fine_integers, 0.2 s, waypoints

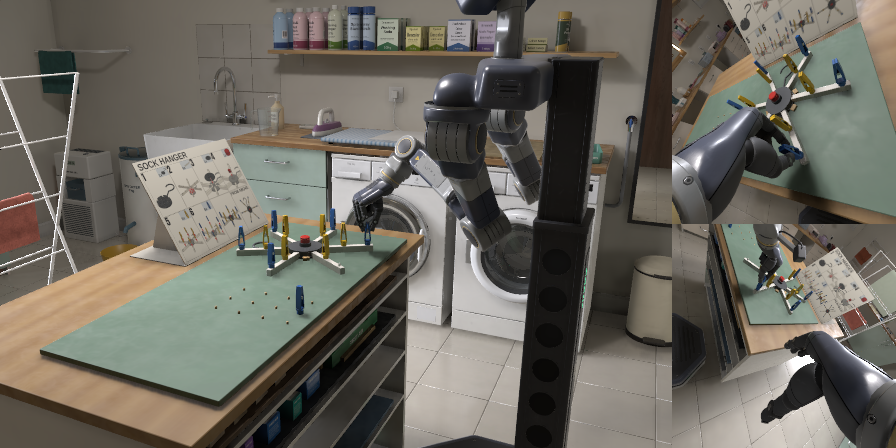R 270 -402 172, 0 0 -100, 71 71 0, 96, tips 15 -12 123, 21 106 124, 4 106 125, -13 107 122, -28 104 102. L 387 -67 86, -1 0 -100, -86 -50 1, 2, tips 15 -34 124, 16 -58 126, 7 -45 63, -10 -43 56, -22 -41 51. Base. Camera -252 1441 603, 42 -86 -30, -90 -43 -1
27004,-40220,17234,11978,29025,62,9600,1494,-1204,12306,2109,10565,12424,397,10633,12532,-1253,10668,12163,-2814,10436,10223,38690,-6653,8604,27205,-15625,-106,221,1531,-3388,12398,1584,-5750,12556,674,-4469,6332,-1007,-4276,5617,-2195,-4140,5110,0,0,0

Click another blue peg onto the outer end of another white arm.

26999,-40222,17221,11977,29022,50,9600,1492,-1200,12307,2113,10562,12425,393,10631,12533,-1256,10666,12164,-2816,10434,10224,38698,-6689,8365,27203,-15634,-112,0,1709,-4577,12008,1778,-4462,12075,670,-4467,6316,-1022,-4319,5652,-2118,-4103,5195,-2,-17,-2
